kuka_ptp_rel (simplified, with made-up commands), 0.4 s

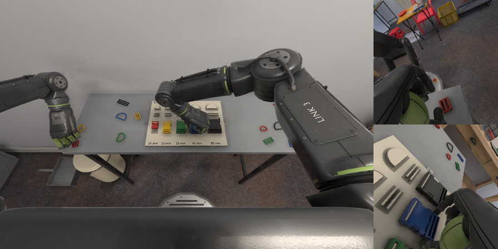R joints 88 -1 -117 78 94 -102 166, 411 -42 25, -16 -1 -99, 0 -100 1, 32, tips 14 14 124, 15 78 125, 7 45 63, -10 42 56, -22 42 51. L joints 86 61 -112 76 106 -102 -151, 358 459 38, -6 13 -99, 97 24 -3, 17, tips 17 -23 106, 18 -68 107, 6 -43 73, -10 -40 65, -22 -39 59. Torso joints 414. Base. Head 0 57. Camera 93 3 569, 54 0 -84, 0 -100 0

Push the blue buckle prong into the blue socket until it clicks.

R: PTP_REL {A1 0.05, A2 0.13, A3 0.06, A4 0.64, A5 0.08, A6 -0.02, A7 0.52}
R: GRIP(35.7)
R: SET_thumb({thumb_x -0.1, thumb_y -1.2, thumb_z 0.0})
R: SET_index({index_x -0.7, index_y 1.1, index_z -0.1})
L: GRIP(18.6)
L: SET_thumb({thumb_x -0.4, thumb_y 1.4, thumb_z 0.9})
L: SET_index({index_x -1.0, index_y -3.2, index_z 1.0})
L: SET_little({little_x -0.3, little_y 0.0, little_z 0.9})
